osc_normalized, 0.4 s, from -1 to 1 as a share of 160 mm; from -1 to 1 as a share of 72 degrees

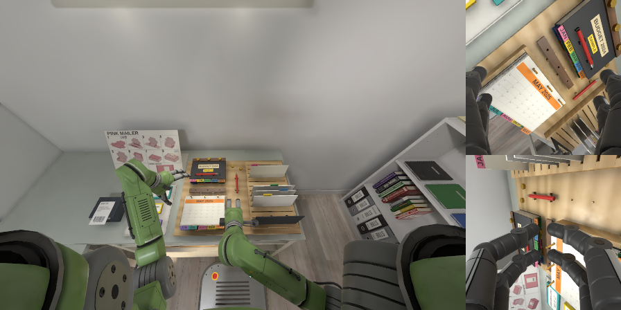R 373 -7 186, 77 0 -64, -64 1 -77, 8, tips 19 -12 146, 18 12 147, -18 12 146, -18 -12 147. L 450 253 220, 30 -21 -93, 75 -54 37, 126, tips 18 74 147, 18 -74 147, -18 -74 147, -18 74 147. Base. Camera 108 -1 866, 63 -1 -77, -1 -100 0

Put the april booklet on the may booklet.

[0.327, -0.415, 0.199, -0.003, 0.226, 0.001, 0.87, 0.000, 0.000, 0.000, 0.000, 0.000, 0.000, 0.000, 0.000, 0.000, 0.000, 0.000, 0.000, -0.001, 0.002, 0.000, 0.000, 0.000, 0.000, -1.00, 0.000, 0.000, 0.000, 0.000, 0.000, 0.000, 0.000, 0.000, 0.000, 0.000, 0.000, 0.000, 0.000, 0.000, 0.000]
